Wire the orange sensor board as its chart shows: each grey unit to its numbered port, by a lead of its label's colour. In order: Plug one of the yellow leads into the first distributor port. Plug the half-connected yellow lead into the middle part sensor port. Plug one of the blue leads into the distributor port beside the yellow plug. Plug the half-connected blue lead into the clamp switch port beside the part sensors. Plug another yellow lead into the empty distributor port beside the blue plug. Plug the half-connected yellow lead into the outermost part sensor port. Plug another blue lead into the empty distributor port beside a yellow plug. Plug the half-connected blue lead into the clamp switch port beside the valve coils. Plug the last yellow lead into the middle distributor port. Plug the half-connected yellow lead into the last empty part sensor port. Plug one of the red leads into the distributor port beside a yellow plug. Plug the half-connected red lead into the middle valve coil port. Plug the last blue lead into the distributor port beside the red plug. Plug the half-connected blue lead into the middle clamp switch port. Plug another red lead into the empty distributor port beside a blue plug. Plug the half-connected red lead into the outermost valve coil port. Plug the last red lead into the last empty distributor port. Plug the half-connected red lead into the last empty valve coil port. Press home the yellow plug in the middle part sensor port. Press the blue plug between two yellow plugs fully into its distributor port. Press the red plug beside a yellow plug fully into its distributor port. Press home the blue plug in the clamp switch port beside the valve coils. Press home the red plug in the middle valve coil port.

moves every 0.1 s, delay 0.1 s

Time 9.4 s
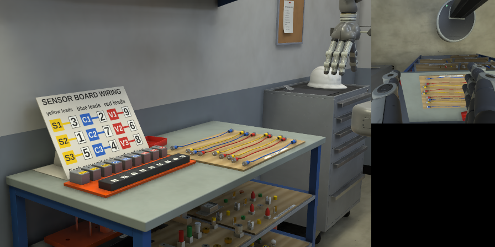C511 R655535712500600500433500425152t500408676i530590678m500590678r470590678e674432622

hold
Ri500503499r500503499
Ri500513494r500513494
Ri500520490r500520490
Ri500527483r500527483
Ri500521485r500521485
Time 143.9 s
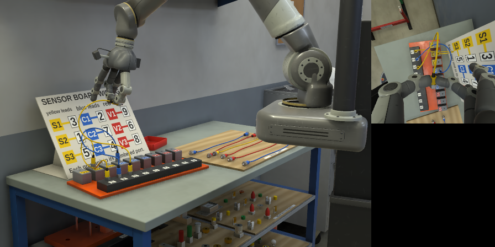C511 R442556629478597489441496581006t500485658i530594676m500515659r470594676e535444594

R450501482481484521500
R455509484479490522500e483522539
R467518489480500522500
R478526493481508521500
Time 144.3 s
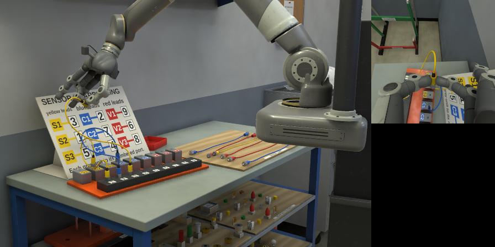C511 R420557621457580458427495568006t500485658i530594676m500515659r470594676e527451609

R487530495484513518500
R492531498488515515500e501515533
R494532498491515512500e499517530
R497533498494515509500
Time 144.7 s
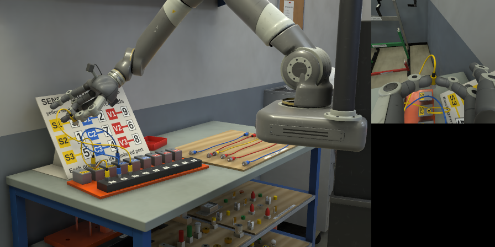C511 R414569619432557454441495581006t500485658i530594676m500515659r470594676e526459623

R498534498496515506500
R500532499498514503500
R501531499500513501500
R501530499501513500500t500510494
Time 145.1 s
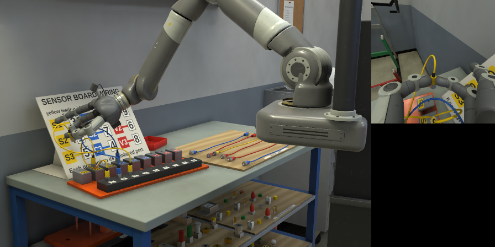C511 R412582618420549466459495591006t500485658i530594676m500515659r470594676e522466630

R501529499500513499500
R501529499500512498500
R502528500501512498500
R502522499501509499500
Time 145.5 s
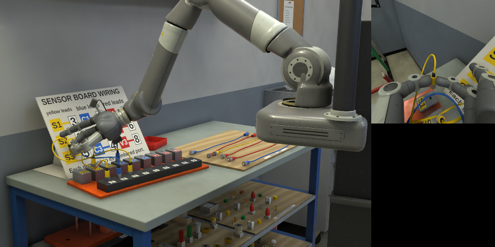C511 R412594618416550481475495597006t500485658i530594676m500515659r470595676e516471625

R502515499500506499500
R502510500500505499500
R502506500
hold
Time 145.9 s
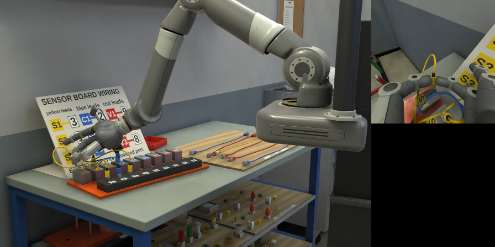C511 R412600618415551488483495598006t500485658i530594676m500515659r470595676e511474621

R501501499500501500500
R500501500
hold
hold
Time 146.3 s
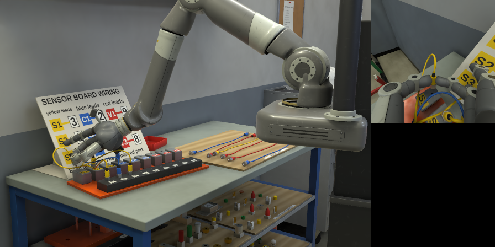C511 R412600618415552489484495599006t500485658i530594676m500515659r470595676e511474620

hold
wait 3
R505503501
R508507501
R506508501e499505506
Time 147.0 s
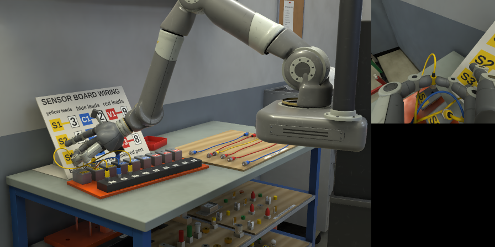C511 R414601618415552489484495599006t500485658i530594676m500515659r470595676e510475620

R502506500
R500504500
R501504501
R503503501
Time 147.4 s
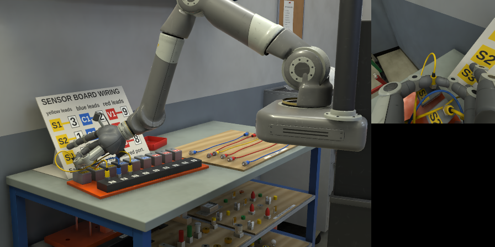C511 R414604618415552489484495599006t500486658i530594676m500515659r470595676e510476621

R506502502
R508503502
R508504502
R507505502
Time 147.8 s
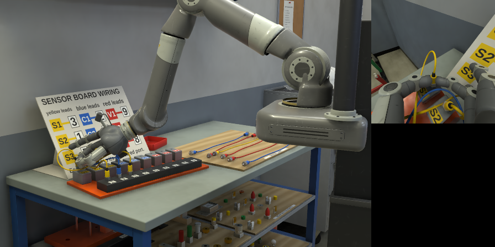C511 R416604619415551489484494599006t500486658i530594676m500515659r470595676e510476622

R507506502
R505505502
hold
hold
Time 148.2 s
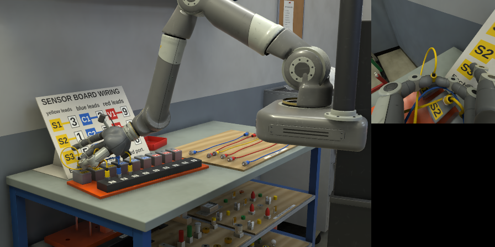C511 R418605619415551489484495599006t500486658i530594676m500515660r470595676e510476622

hold
R501504501
R500506502
R500507502
R500509502
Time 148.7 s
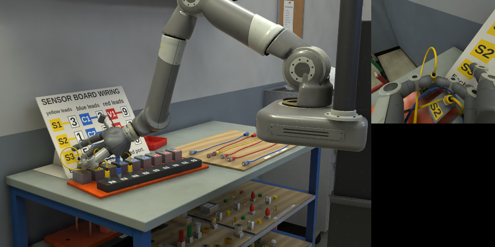C511 R418605619415551489484495599006t500486658i530594676m500515660r470595676e510477622

R500511502
R500512502
R499513502
hold
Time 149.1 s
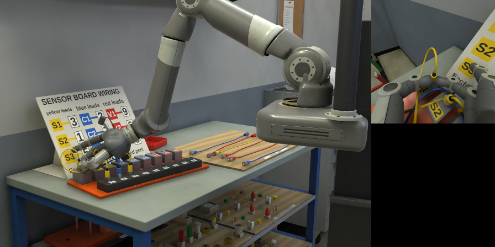C511 R418607619415551489484495599007t500486658i530594676m500515659r470595676e509478622

hold
R500507501
R500503500
R500501500
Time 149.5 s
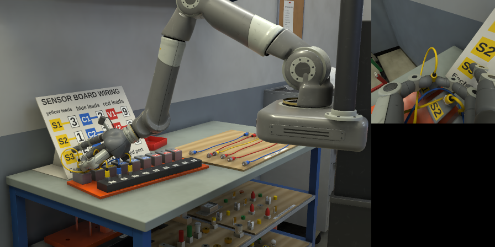C511 R418607619415551489484495599007t500486657i530594676m500515659r470595676e509478622

R500499500
R500498500
hold
Rt500509495m500486493
Rm500485492
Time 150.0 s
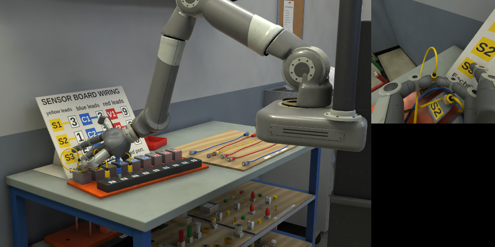C511 R418606619415552489484495599006t500486658i530594676m500516660r470595676e510477622

Ri500501500
Rt500505496i500508496m500490494r500508496
Rt500496499i500517491m500500498r500520489
Rt500490501i500525485m500506500r500522487
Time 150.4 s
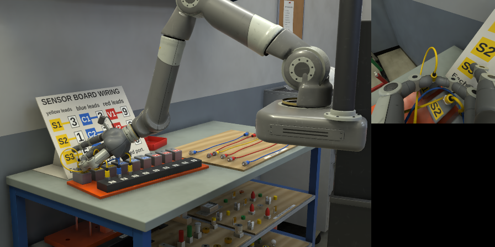C511 R418606619415552489484495599006t500486658i530596675m500515660r470596675e510477622

Rt500489501i500517489m500508500r500520486
R501501500t500492500i500514489r500517486
Rt500495499i500507494r500513488
Rt500497499r500509492
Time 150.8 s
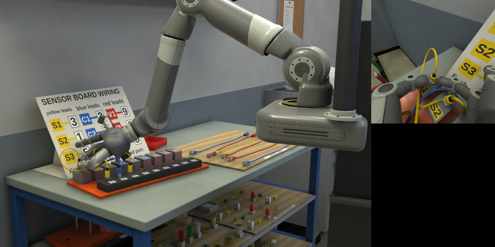C511 R418606619415551489484495599022t500476658i530620661m500522660r470623659e510477622

R501499500
R505493501r500502498
R508484502t500499501r500500501
R510476504t500500501r500498502e516479502
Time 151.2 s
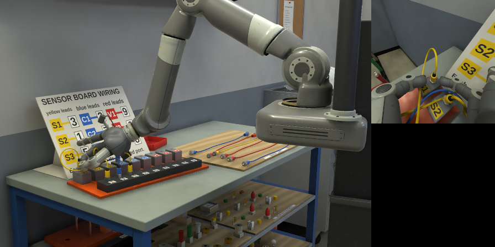C511 R419605619415552489484495599026t500474657i530624657m500523660r470631651e510476622

R510472506500500499500t500501500r500497503
R502469513500499498500t500502500r500497503
R494467518500498497500r500497503
R497468517499493497500r500497503
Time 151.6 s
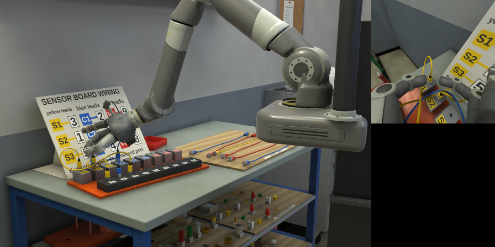C511 R422593623416553489484495599026t500474658i530624657m500523660r470628654e518466622

R504470513499488497500e530485525
R509470511499487497500e533487528
R512469511499488496500
R513469510499489495500e523484501
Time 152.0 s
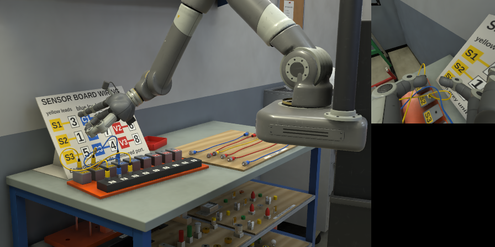C511 R423579628420556478471497596025t500475658i530624657m500523660r470625657e531458630

R513470510500491494500e513482484
R513470513502497490500e507478467
R511469516504504486500e508476460
R511471518505509485500e510479463
